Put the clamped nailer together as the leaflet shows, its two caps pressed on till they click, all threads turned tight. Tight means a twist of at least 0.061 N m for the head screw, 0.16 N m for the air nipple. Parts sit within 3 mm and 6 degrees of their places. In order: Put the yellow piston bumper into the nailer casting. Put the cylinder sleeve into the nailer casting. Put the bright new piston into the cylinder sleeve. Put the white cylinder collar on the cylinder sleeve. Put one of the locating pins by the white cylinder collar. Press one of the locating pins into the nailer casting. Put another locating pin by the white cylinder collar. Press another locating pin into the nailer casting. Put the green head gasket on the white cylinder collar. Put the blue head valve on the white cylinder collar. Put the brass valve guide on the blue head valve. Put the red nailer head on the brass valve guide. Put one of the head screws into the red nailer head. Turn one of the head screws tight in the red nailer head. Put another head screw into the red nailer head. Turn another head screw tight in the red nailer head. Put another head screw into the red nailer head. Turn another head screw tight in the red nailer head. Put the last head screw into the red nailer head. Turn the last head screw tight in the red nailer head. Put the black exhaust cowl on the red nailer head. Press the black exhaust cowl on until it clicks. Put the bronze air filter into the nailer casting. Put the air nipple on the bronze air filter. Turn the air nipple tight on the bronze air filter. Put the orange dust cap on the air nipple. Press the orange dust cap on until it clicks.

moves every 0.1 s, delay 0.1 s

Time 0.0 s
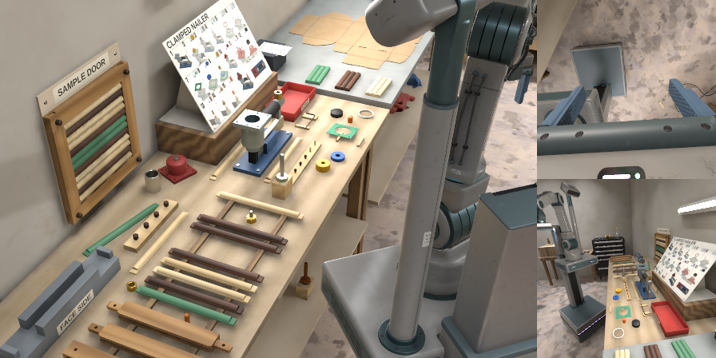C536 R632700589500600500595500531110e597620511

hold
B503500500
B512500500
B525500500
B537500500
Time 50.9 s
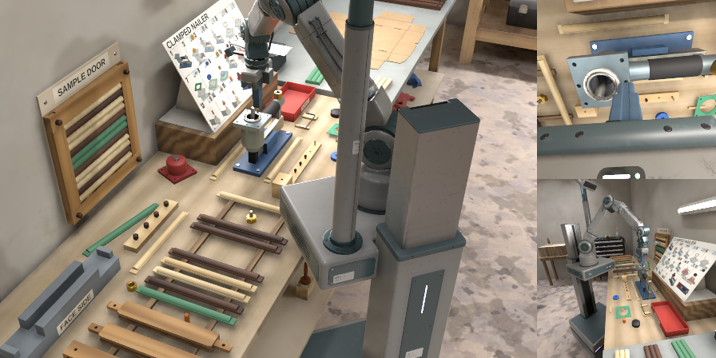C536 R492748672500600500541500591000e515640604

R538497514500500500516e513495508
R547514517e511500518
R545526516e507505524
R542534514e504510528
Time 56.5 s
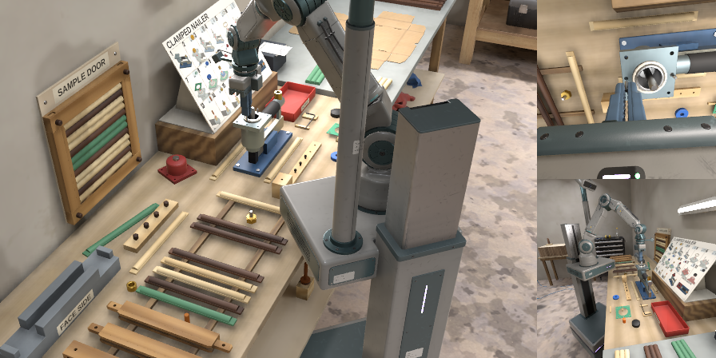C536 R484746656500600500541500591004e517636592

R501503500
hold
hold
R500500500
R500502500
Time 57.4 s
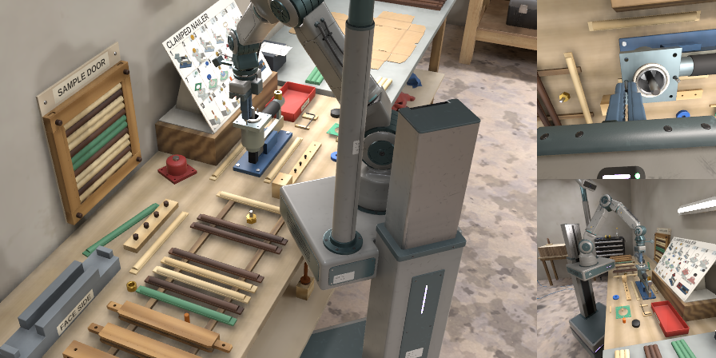C536 R484749656500600500541500591004e515637593

R500504500
R500505500
R500504500
hold
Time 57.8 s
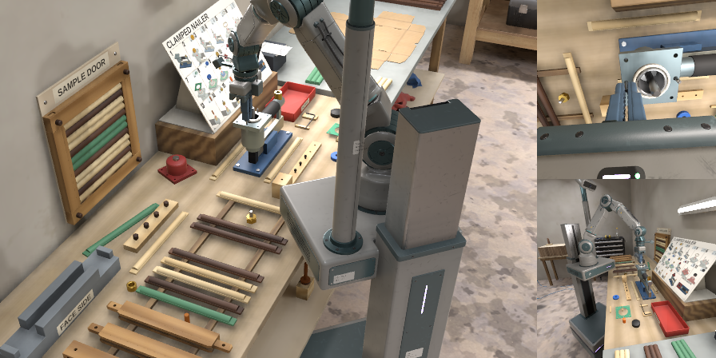C536 R485750656500600500541500591004e515637593

hold
R500505500
R500507500
hold
hold
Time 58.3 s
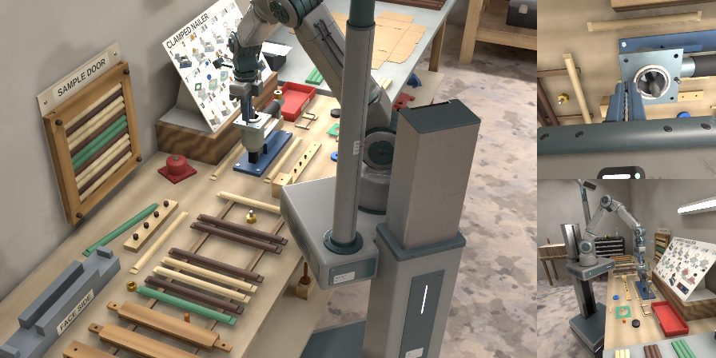C536 R484750656500600500541500591004e515637594

hold
R501503499500500500511
R501499500
R500491500
R500485501
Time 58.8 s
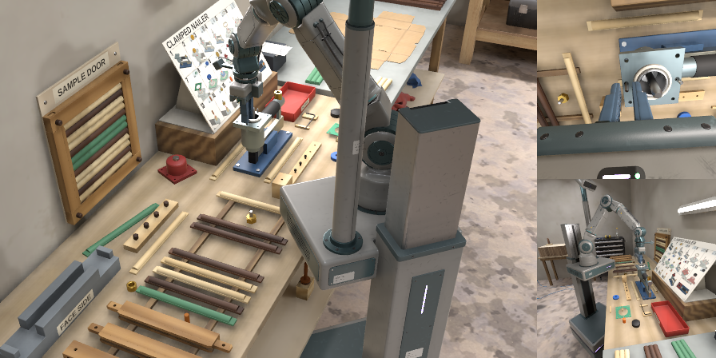C536 R485750656500600500541500591015e515637594

R500489500
R500496500
hold
R500500500499500500486
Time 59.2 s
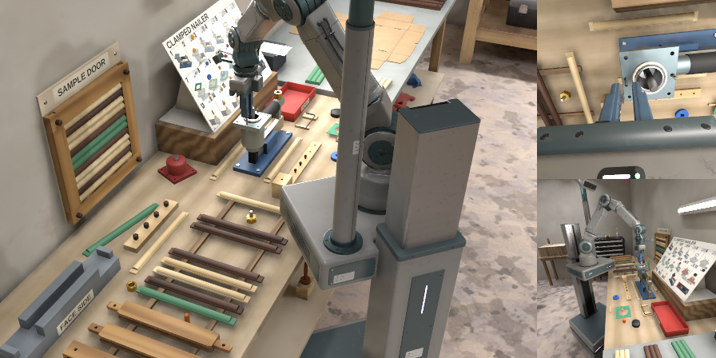C536 R485746656500600500541500591015e517636592

hold
R500500500500500500500
hold
hold
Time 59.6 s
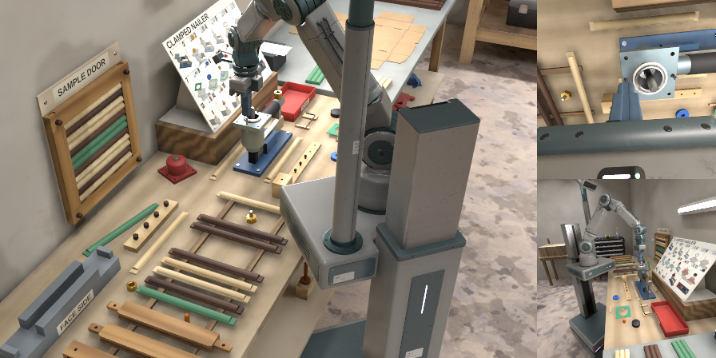C536 R484746656500600500541500591000e517636593

R500504500
R500508500
R501509500
R501508500
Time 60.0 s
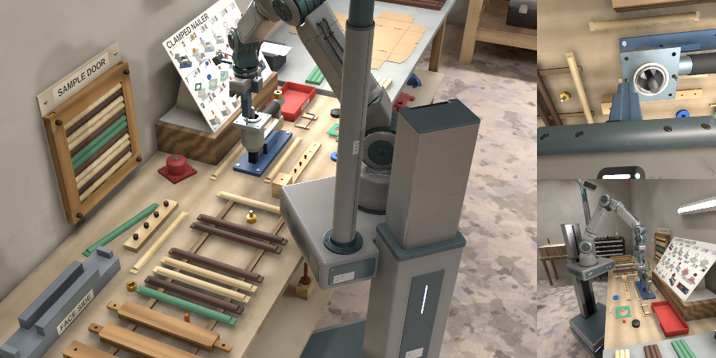C536 R484748656500600500541500591000e516636593

R501507500
R501510500
hold
R500509499
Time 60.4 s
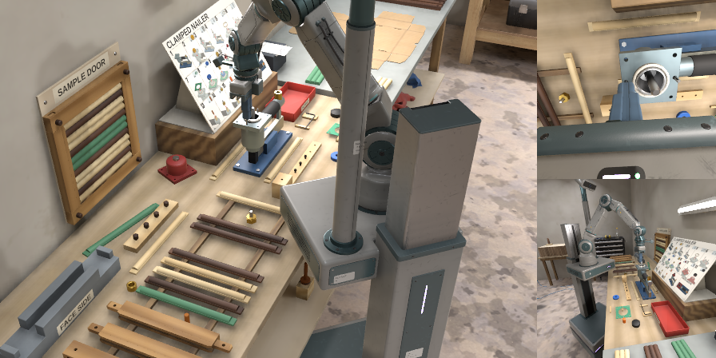C536 R485749656500600500541500591000e516637594

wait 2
R500510499
R500511499
R500512499
hold
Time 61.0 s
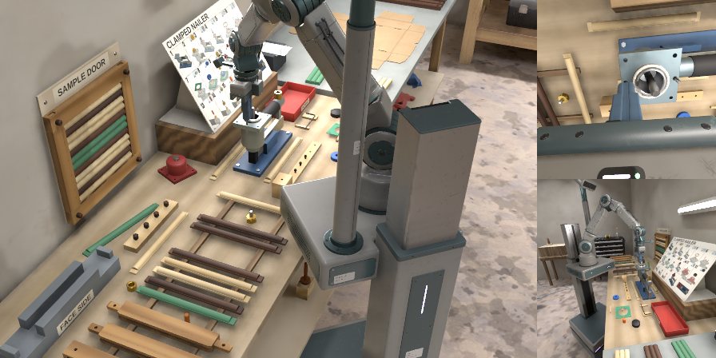C536 R485749656499600501541500591000e516637594

hold
R500510498
hold
hold
hold
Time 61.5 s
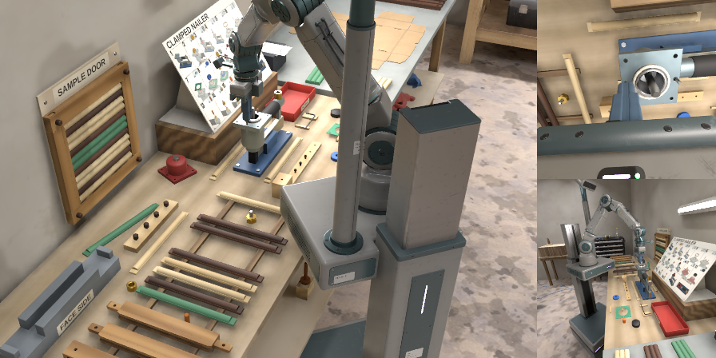C536 R485750656500600501541500591000e515637594

R500512498
R500514498
R500515499
R500514499
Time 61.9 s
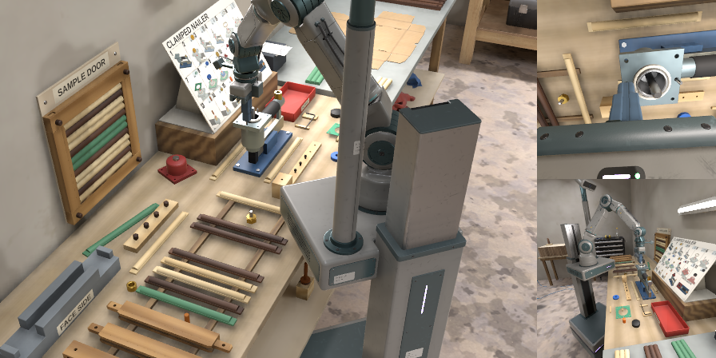C536 R484751656499600501541500591000e515637594

R500514499
hold
hold
R500506500
R500498500e498500497
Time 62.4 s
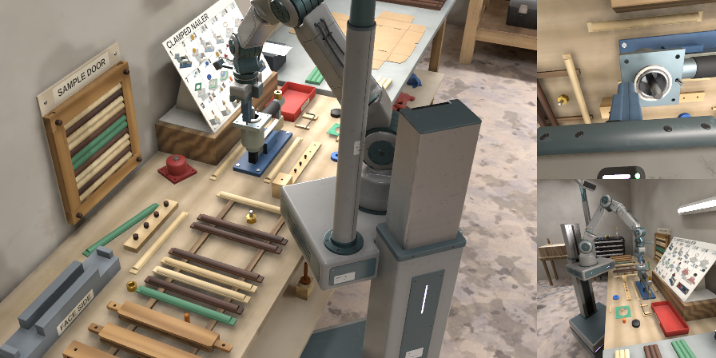C536 R484751656499600501541500591000e515637594

R500487500e503496494
R501477500
R501474500
R500478501
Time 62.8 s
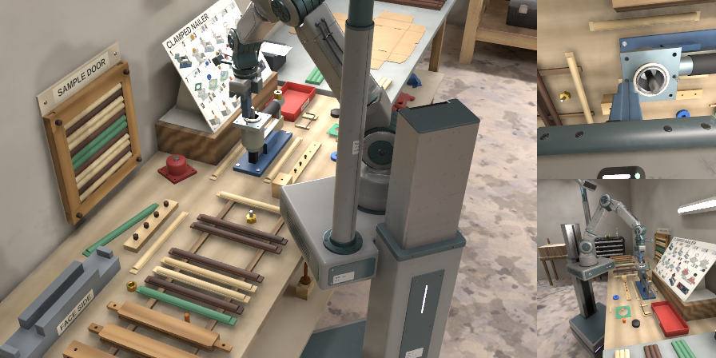C536 R484746656500600500541500591000e517636592

R499487501
R500496500
hold
hold
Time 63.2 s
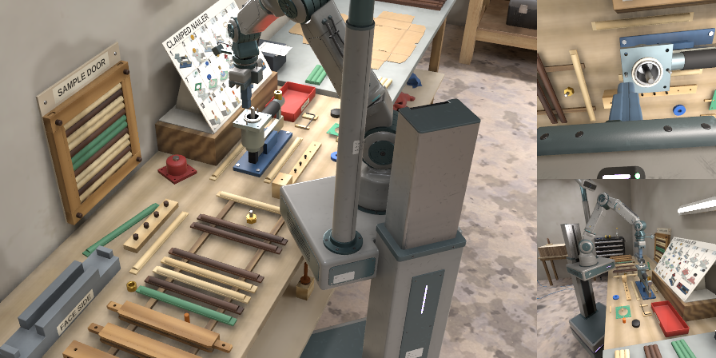C536 R485740656500600500541500591000e520634591

R511500507500506500528
R522500515500513499540
R529500521499517499540
R529500521499518499540e499503510
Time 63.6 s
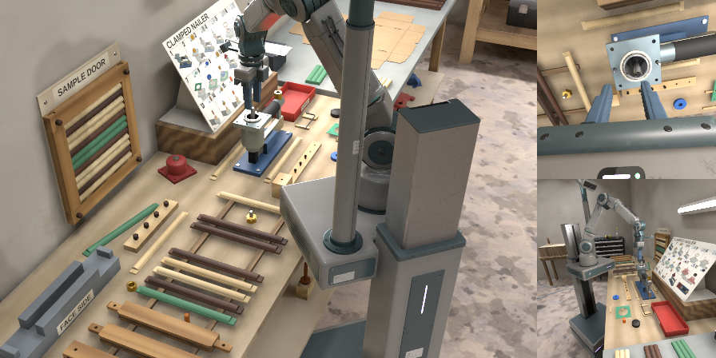C536 R492740661501600499554500584047e520634593

R530500522499518499540e498504510
R530500521499518499528e498504511
R531501522500518499500e498504514
R530503522500518499500e498505515
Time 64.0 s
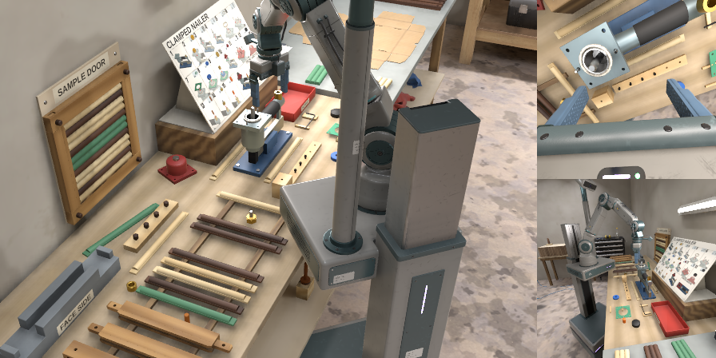C536 R504740670502600498574500567104e520635598

R530506521499518499500e497508518
R530509521499518499500e496510520
R530513521499518500500e495512522
R530516521499518500500
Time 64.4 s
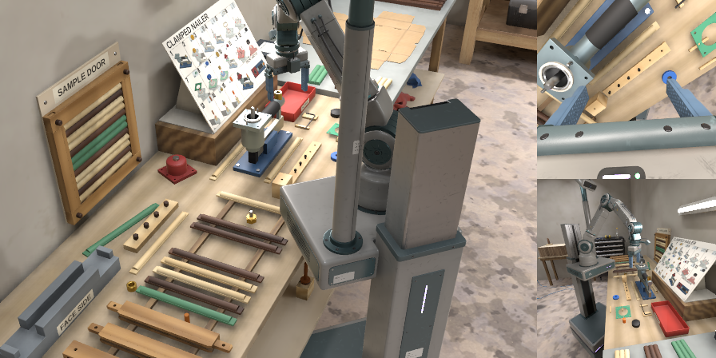C536 R515743678502600496588500548104e519638604

R530520521499518499500
R530522522499518499500
R530524521499518500500
R530525521500518500500
